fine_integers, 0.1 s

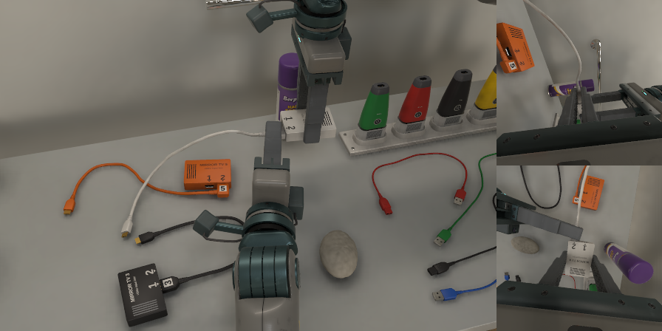R 666 -324 122, 0 0 -100, 61 -79 0, 54. L 702 -277 117, 46 -89 -1, 0 -1 100, 9. Camera 427 256 662, 36 -60 -72, -86 -52 0
66622,-32402,12214,-29700,-10106,-28,5412,70209,-27716,11680,15437,3743,3732,944

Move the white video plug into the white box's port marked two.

66573,-32459,12198,-29704,-10149,21,4422,70314,-27714,11720,15426,3739,3735,3244
